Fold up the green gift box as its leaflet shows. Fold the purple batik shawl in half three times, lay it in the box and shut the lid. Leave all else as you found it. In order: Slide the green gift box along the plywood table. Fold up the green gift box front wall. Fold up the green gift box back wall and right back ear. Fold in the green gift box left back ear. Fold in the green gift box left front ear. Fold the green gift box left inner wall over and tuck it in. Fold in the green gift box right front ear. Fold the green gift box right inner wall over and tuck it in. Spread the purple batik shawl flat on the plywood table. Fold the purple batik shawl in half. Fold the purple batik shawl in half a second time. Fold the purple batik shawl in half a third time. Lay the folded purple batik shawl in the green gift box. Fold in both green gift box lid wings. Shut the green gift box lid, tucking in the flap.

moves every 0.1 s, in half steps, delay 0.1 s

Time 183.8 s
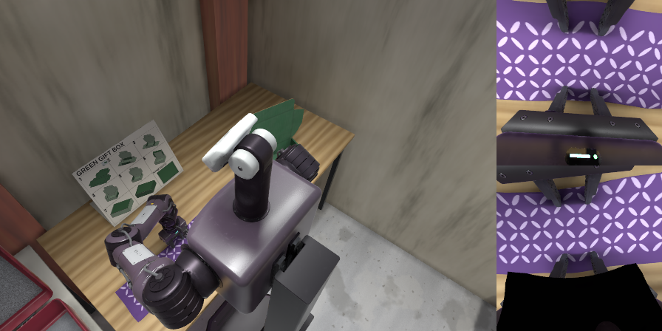C551 R449827389478596519564500577044e528741426 L429827406502600499436500423043e418715347

R502508500 L500504498
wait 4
L500506498
hold
R502506500
L500508498
hold
hold
R502506500500500500497 L500506498500500500497
hold
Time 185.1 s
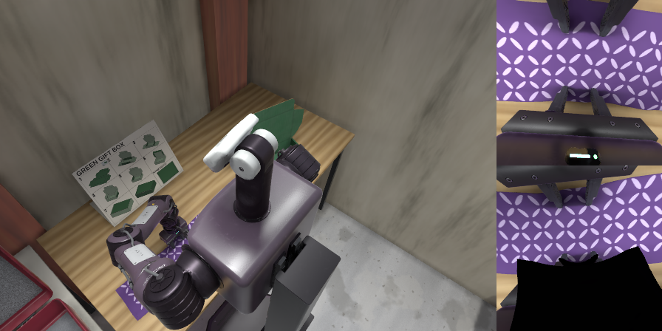C551 R449827389477595519564500577044e528740426 L429827406501600499436500423043e418715347

R502508500 L500508498
R502508500500500498497
hold
R504506499500500500497 L500506498500500500497
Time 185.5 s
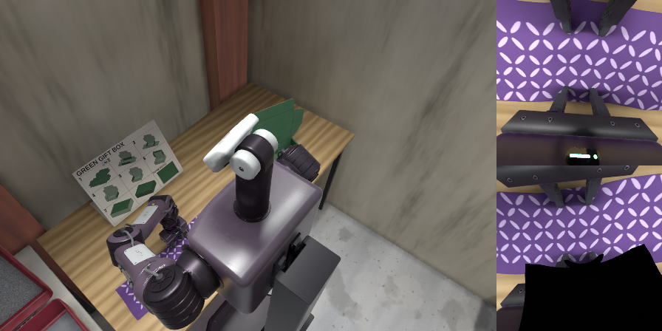C551 R449827389478596519564500577039e528741426 L429827406501600499436500424041e418715347

R504508499
R504508501500498500497 L499508496500498500497
hold
R504508499500500498497 L499506496500500500497
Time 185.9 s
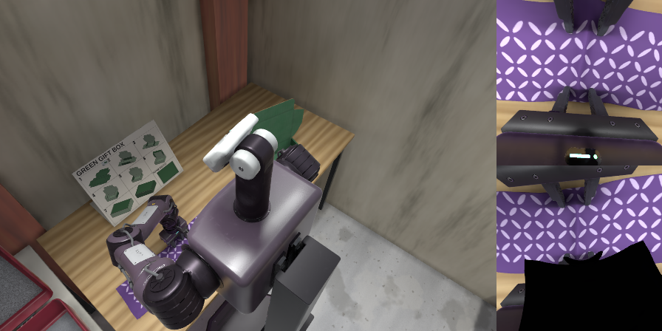C551 R449827389477595519564500577034e528740426 L429827406501600499436500423036e418715347

hold
R502508500500500500497 L500508498500500500497
hold
R504508501500500500497 L499508496500500500497
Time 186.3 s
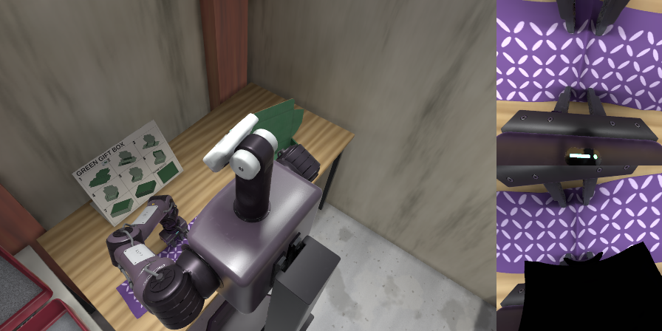C551 R449827389477595519564500577029e528740426 L429827406501600499436500424031e418715347

hold
R504508499500500498497 L499506496500500500497
hold
R502508500500498500497 L500508498500498500497
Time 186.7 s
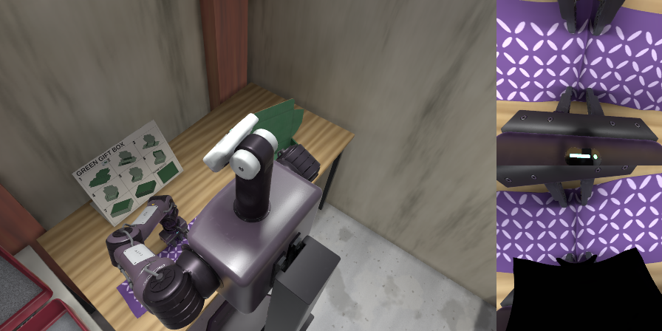C551 R449827389478596519564500576024e528740426 L429827406501600500435500424027e418715347

hold
R504508501500500500497 L501508496500500500497
hold
R504508499500500498497 L499508496498500500497
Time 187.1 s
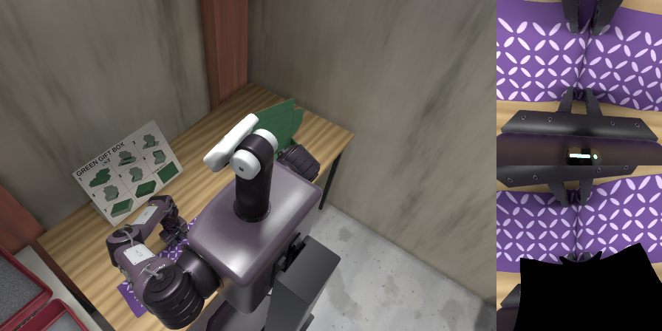C551 R449827389477595519564500577020e528740426 L429827406501600500436500423022e418715347

hold
R502508500500500500497 L499508496500500500497
hold
R504508499500498500497 L499508496500500500497
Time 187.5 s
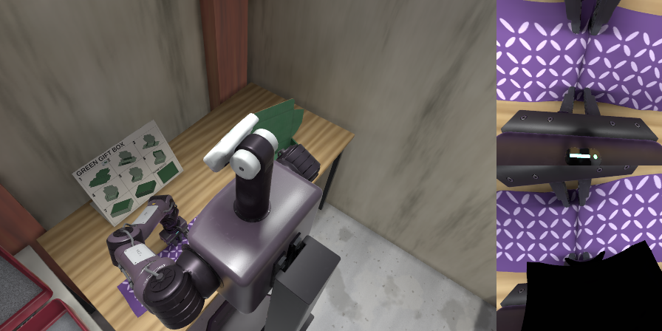C551 R449827389477595519564500577015e528740426 L429827406501600499435500424018e418715347

hold
R502508500500500498497 L499508496500498500497
hold
R504508499500500500497 L499506496498500498497
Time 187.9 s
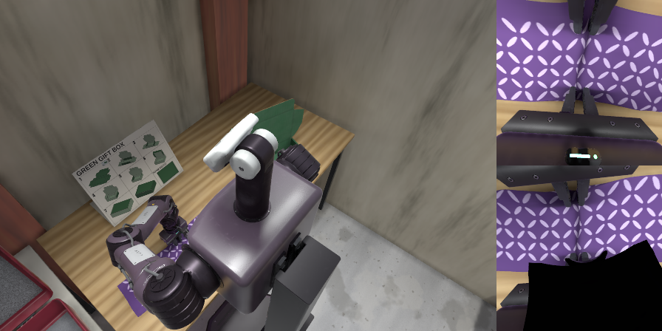C551 R449827389478596519564500577011e528741426 L429827406501600500436500423013e418715347

hold
R504506501500500500497 L499508496500500500497
R504508501
L499508496500500500497
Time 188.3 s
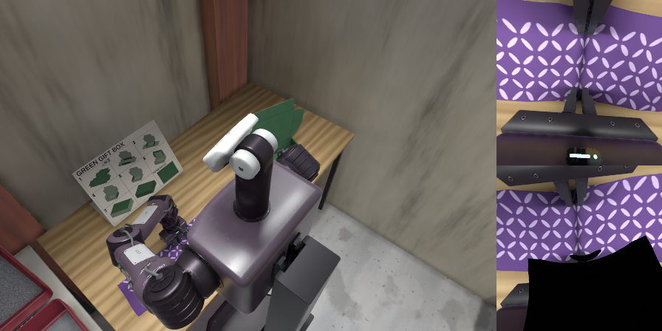C551 R449827389477595519564500577002e528740426 L429827406501600499436500423009e418715347

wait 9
R504510501
hold
R504508501
hold
hold
hold
hold
hold
hold
hold
Re491496505
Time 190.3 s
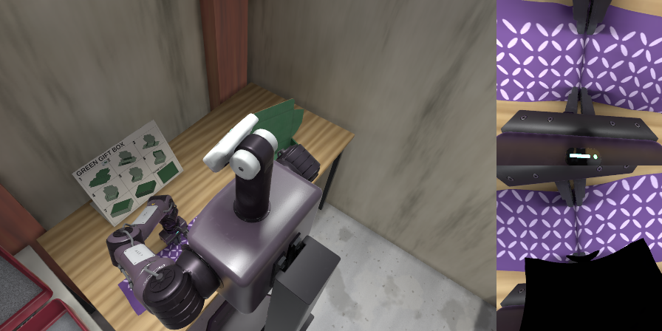C551 R449827389477595519564500577002e528740426 L429827406501600499436500424005e418715347

Re474486516
R504508501500498498500e461478522
Re455474522
Re452474521
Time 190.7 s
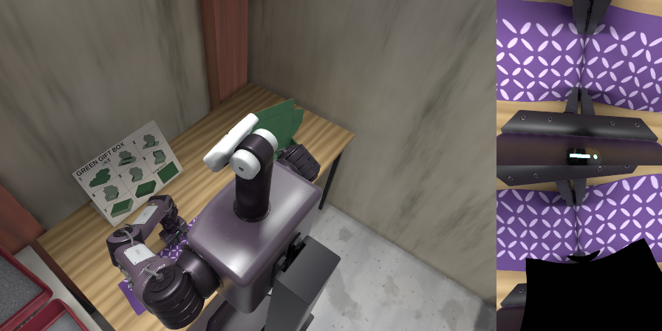C551 R449827389477595519564500577002e523738429 L429827406501600499436500424005e418715347

Re450472519
R505498503e462474515 L501496496
R505474503502500500500e488484512 L501474496500498502500
R504448499e507494509 L500450500503498504500
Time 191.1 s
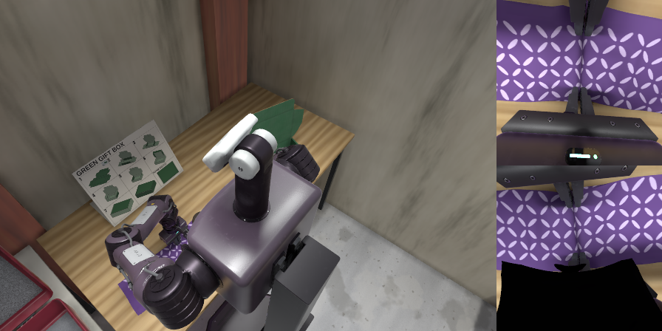C551 R449826389477595519564500577002e513732433 L429826405501600499436500423004e418715347

R502430500500498500500e515500506 L500432500502498502495
R500424500e516506500 L498424498500498500500
R498424502500496500500e509508491 L496422501500496500500
R499434504502496500500e500510488 L496432501500496500500
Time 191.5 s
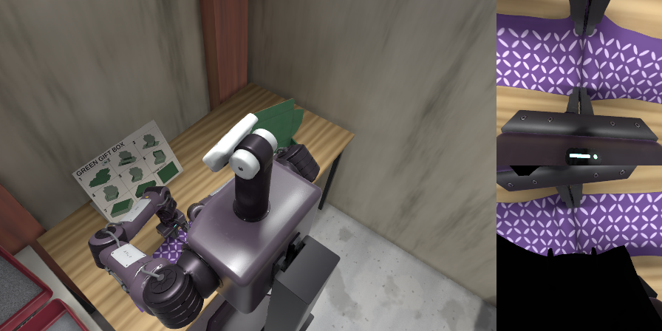C551 R449810390476595519563500578002e516731435 L428811406500600500437500422002e410708343

R497450506502496500500 L494450501500496500500
R497464505502496498500e485500496 L494462503500494498500
R492466499500494500500e456466516 L494466503500494498500
R492462503502494500500e425420545 L492464503500494500500
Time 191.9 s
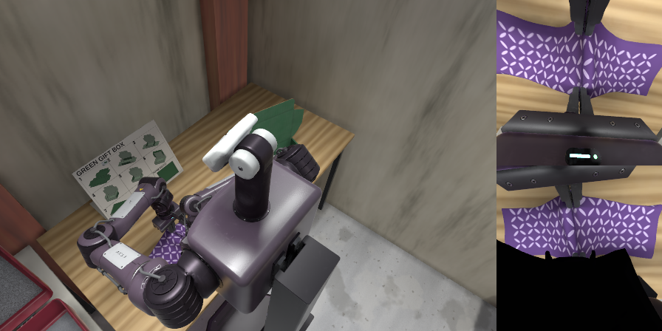C551 R448797391475595518559500581002e512730435 L427798407501600501441501420002e405702341

R491450519505490495500e414390552 L483450506504490497500
R484436530507482493500e425382545 L471434512507482495500
R478434533507478493500e448394533 L466432515507478495500
R478438533509478493500e463406523 L468436515507478495500e478458485
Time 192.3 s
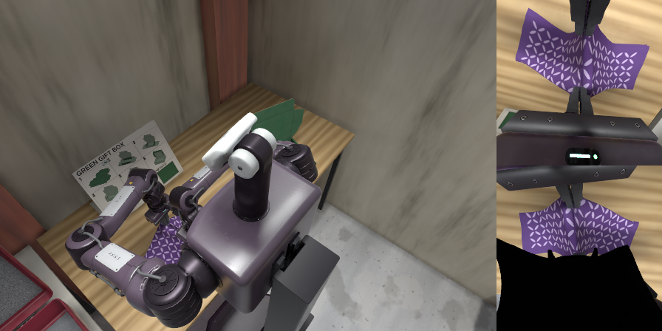C551 R444784397476595520549494587002e497706445 L421785409503600505451506413002e401696338

R480444531509478495500e472414516 L469444512510478497500e479458483
R480452529509476495500e480418513 L471452512510476497500
R480458529509476495500e485422508 L473458510511476494500
R480460531511476494500e491432507 L475462508512476496500
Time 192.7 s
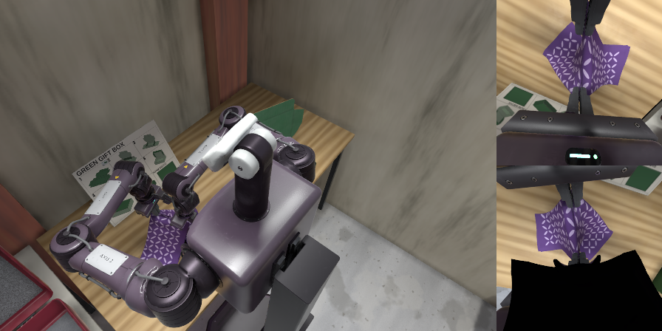C551 R439774403476594522535487593002e493692447 L415775412504599512465513407002e398690334

R482464529514476496500e492440503 L475464508512476496500
R482468529514474496500e494444501 L475466508514474496500
R480470531512474498500e503450504 L477470507514474498500
R480472531512474498500e509470507 L477472507514474500500
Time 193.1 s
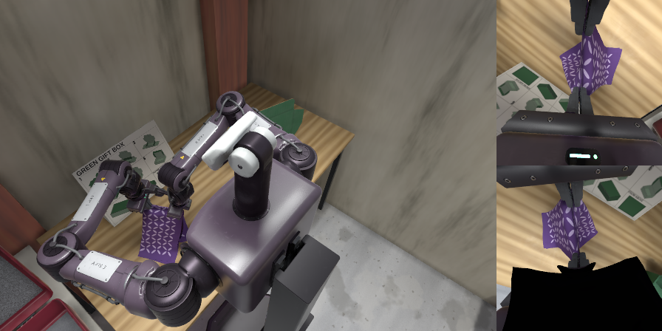C551 R435766410474593527515477596002e491677447 L409767413504597522484523404002e394688327

R480472531512474498500e509480507 L477472507512474500500
R478474531512476500500e511478507 L479474507512474498500
R478478531512476500500 L479478507512474500500
R478478531512474500500 L479478507512476502500
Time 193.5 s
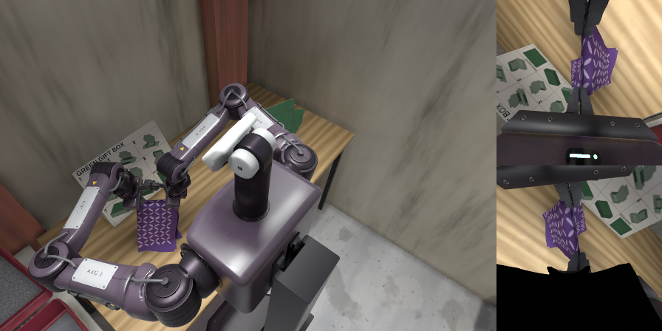C551 R429760417469590529497468595002e493671449 L403761415499595532503532405002e392688322

R478478531512474502500 L479480507512476502500
R476480532510474503500 L481480509512474500500
R476482530510474503500 L481482509510474503500
R474482530511474505500 L481484507511474505500
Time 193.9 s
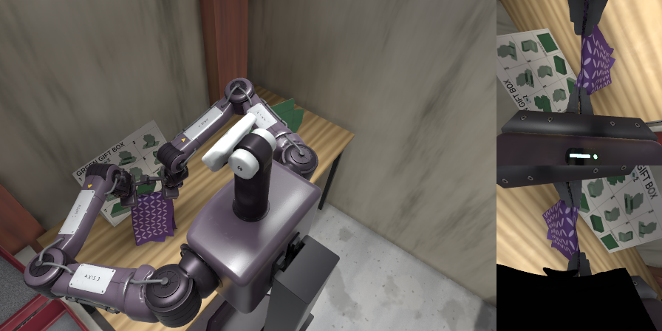C551 R424755424462588530478460589002e498668451 L398756417491591539521540411002e391688318

R474484530511476505500 L481484507511474505500
R476486530511476505500 L483486508510474503500
R474490530509474505500e526490511 L483488508509474505500
R474492530509474505500 L483490508509476505500
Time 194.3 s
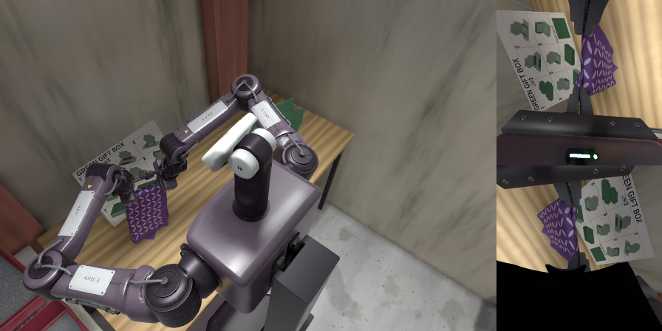C551 R417751432453583528461452578002e504665455 L393752419478587543539549422002e391689317

R474490530509474505500 L485490508509474505500
R474492528509474505500 L485492508509474507500
R474494528507474507500 L485494508509474507500
R472494528507474507500 L487496508507474507500
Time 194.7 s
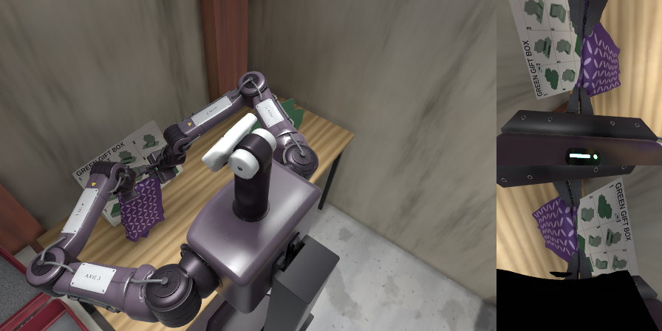C551 R411750437445580524450446568002e508665456 L390750421468584544549555432002e392689319

R472494528507474507500 L489496508507474507500
R473496524507474507500 L487496508507474507500
R478500519505478505500e504498501 L491498505505480505500
R486500514505486503500e502496500 L494498503503486504500
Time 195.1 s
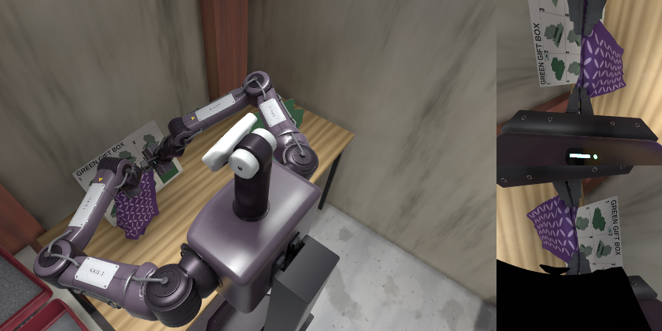C551 R404749444438576516441440554002e512666458 L387749424456580541558560446002e393690324

R493498505503492504500 L498500500503492504500
L500500498
R502500498500500500500
hold
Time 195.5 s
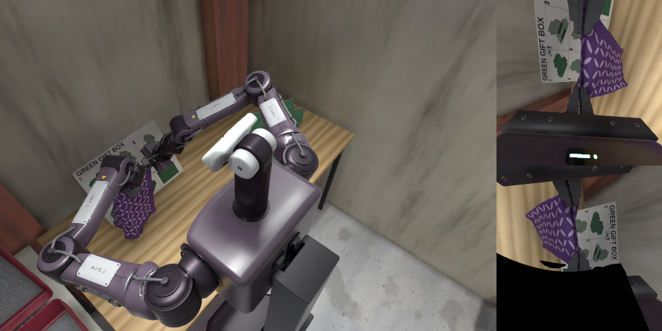C551 R403748445435575514439439550002e513665458 L386749424452578540560562449002e394690326

hold
hold
hold
L500500498
